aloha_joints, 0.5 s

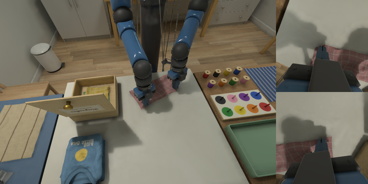R joints -10 5 79 2 -76 -16, 483 -141 20, 13 5 -99, 42 -91 1, 2. L joints -32 -1 86 -7 -80 58, 398 47 19, 13 6 -99, 42 -91 0, 2. Torso joints 788. Base. Camera 826 -203 609, -58 4 -81, 13 99 -4
[-0.563, -0.022, 1.492, -0.124, -1.395, 1.009, 0.02, -0.168, 0.085, 1.372, 0.030, -1.319, -0.272, 0.02, 0.788, 0.000, 0.000, 0.000]

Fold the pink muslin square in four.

[-0.555, -0.028, 1.483, -0.124, -1.379, 1.003, 0.13, -0.154, 0.096, 1.342, 0.033, -1.301, -0.286, 0.15, 0.788, 0.000, 0.000, 0.000]
